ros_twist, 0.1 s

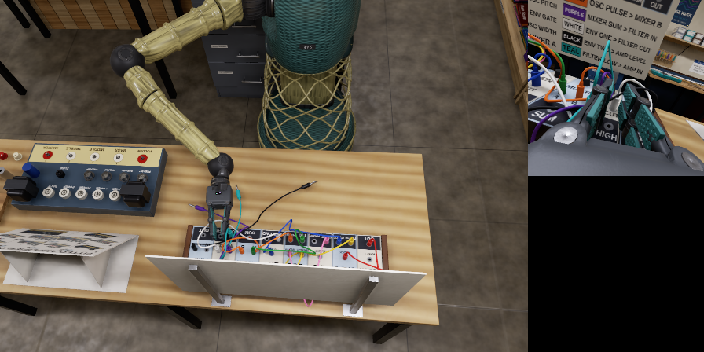R 952 -247 938, 99 10 -4, 10 -100 0, 20. Base. Camera 1381 21 2160, -46 -10 -88, -9 99 -7

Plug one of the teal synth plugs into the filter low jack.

twist: {linear: {x: -0.126, y: -0.011, z: 0.001}, angular: {x: 0.00, y: 0.00, z: 0.00}}
gripper: {position: 0.020}
cmd_vel: {linear: {x: 0.000, y: 0.000}, angular: {z: 0.00}}
